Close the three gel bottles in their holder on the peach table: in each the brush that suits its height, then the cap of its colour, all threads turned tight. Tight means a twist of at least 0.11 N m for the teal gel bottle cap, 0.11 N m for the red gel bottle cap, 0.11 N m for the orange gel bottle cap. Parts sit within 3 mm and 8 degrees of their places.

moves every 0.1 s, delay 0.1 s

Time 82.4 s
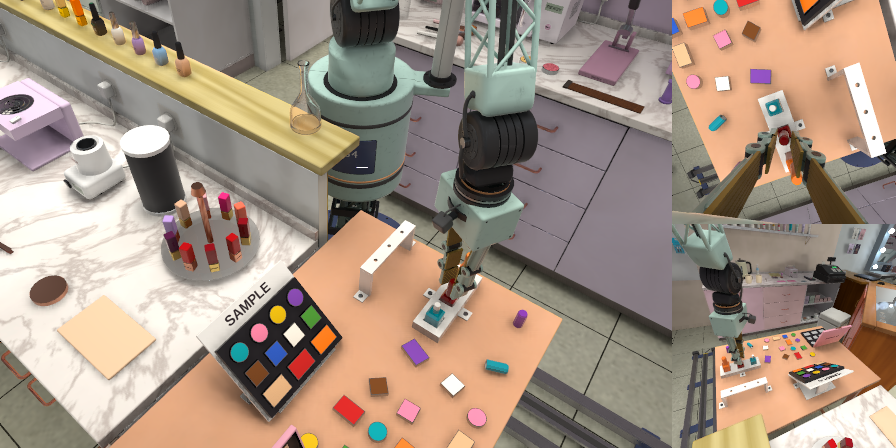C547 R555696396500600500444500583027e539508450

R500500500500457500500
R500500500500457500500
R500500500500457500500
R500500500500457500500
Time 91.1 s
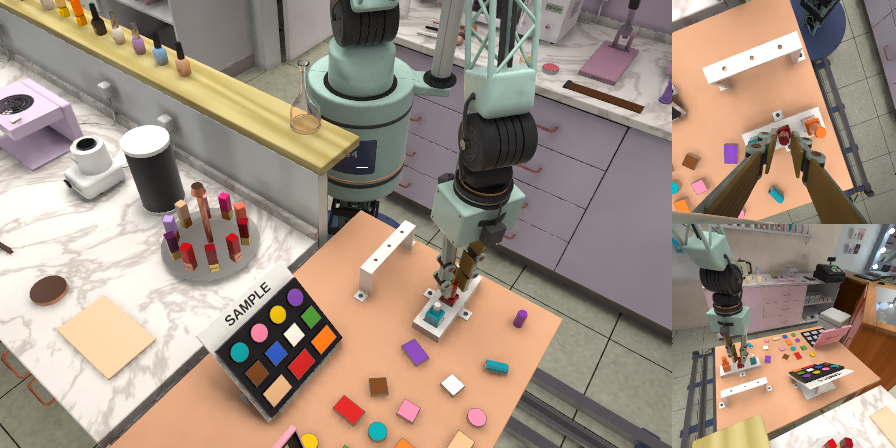C547 R555697396500600500591500542027e540508450

R500500500500483500500
R500500500500467500500
R500500500500459500500
R500500500500459500500
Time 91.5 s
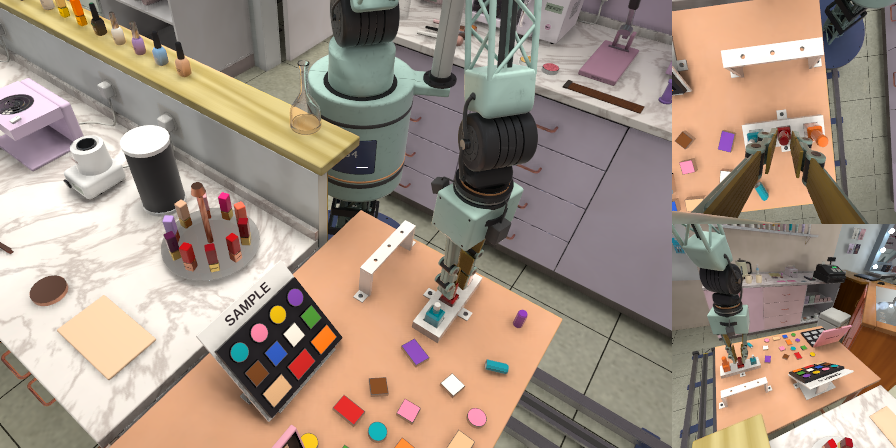C547 R555697396500600500569500572027e540508450

R500500500500459500500
R500500500500459500500
R500500500500459500500
R500500500500459500500
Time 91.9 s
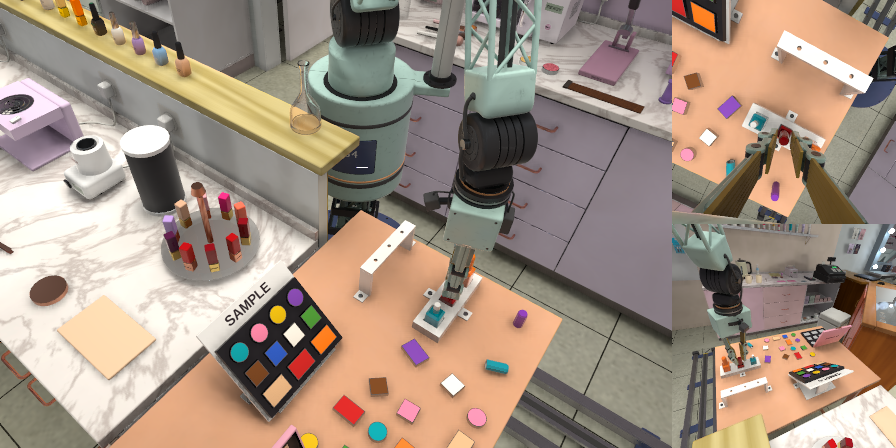C547 R555697396500600500516500599027e540508450

R500500500500459500500
R500500500500459500500
R500499500500459500500
R500499500500458500500
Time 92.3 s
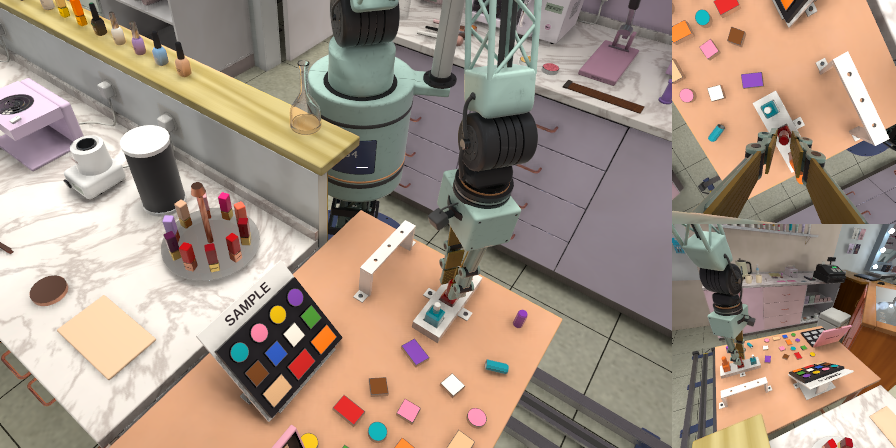C547 R555697396500600500457500590027e540508450

R500500500500459500500
R500500500500459500500
R500500500500459500500
R500500500500459500500
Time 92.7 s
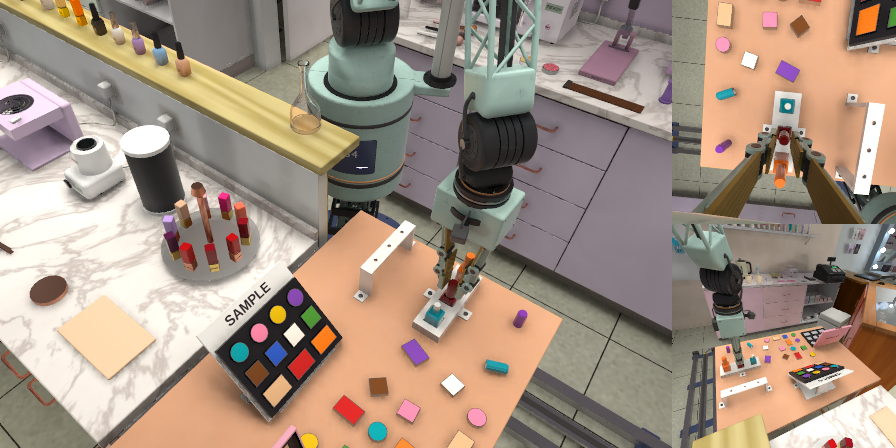C547 R555697396500600500413500550027e540508450

R500500500500459500500
R500500500500459500500
R500500500500459500500
R500500500500459501500
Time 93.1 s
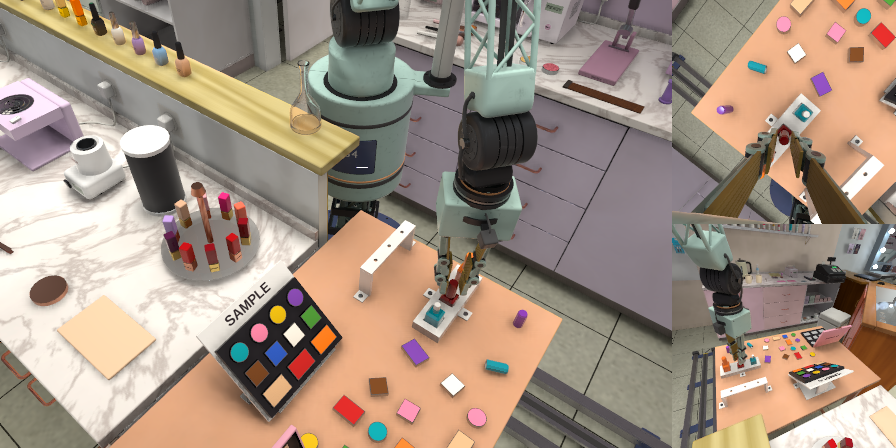C547 R555697396500600500400500493027e540508450

R500500500500459501500
R500499500500459500500
R499500499500459500500
R500500500500459500500
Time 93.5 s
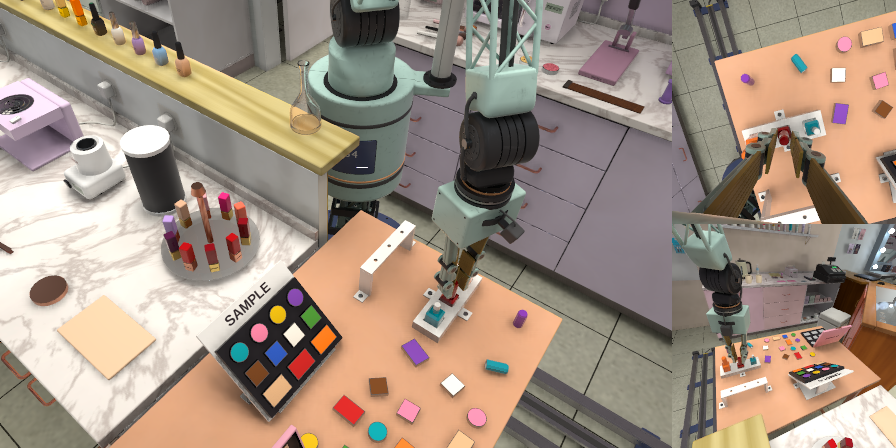C547 R555697396500600500422500437027e540508450

R500500500500459500500
R500500500500459500500
R500500500500459500500
R500500500500471500500
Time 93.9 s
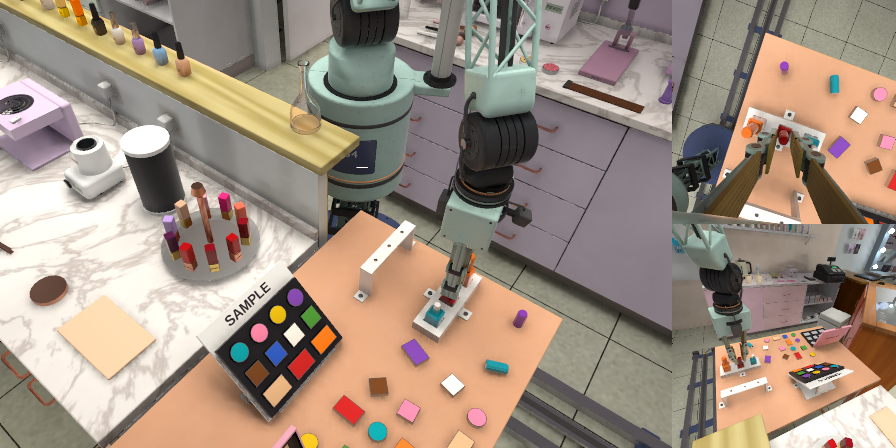C547 R555697396500600500471500404027e540508450

R500500500500487500500
hold
hold
R500500500500501500488
hold
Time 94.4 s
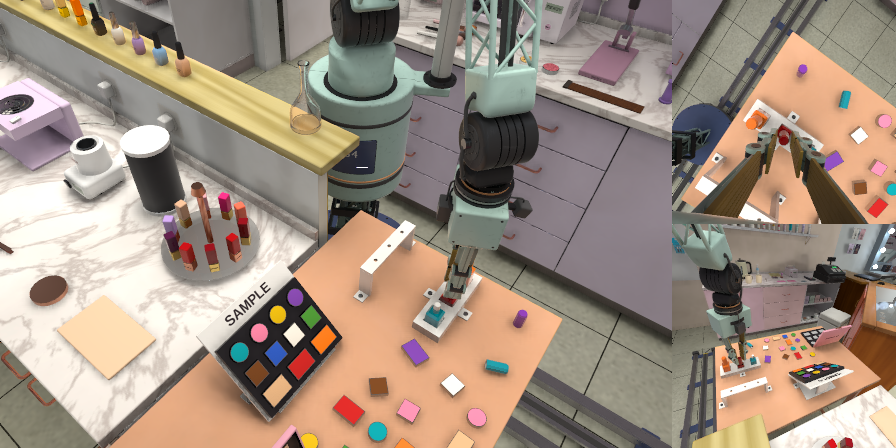C547 R555697396500600500482500402027e540508450

hold
hold
hold
hold
